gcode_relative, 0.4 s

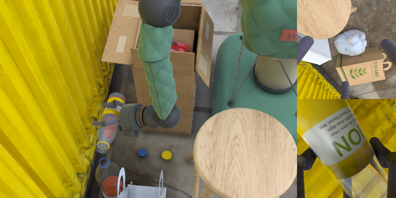R 354 -594 373, -12 -89 -45, 20 42 -89, 77. L 553 -55 729, 0 0 -100, 0 100 0, 102. Camera 947 -302 1443, -53 -12 -84, -13 99 -6

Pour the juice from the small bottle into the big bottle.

T1 G91 G1 X-0.5 Y-2.3 Z-15.3 A0.3 B2.1 C0.0 S74.5
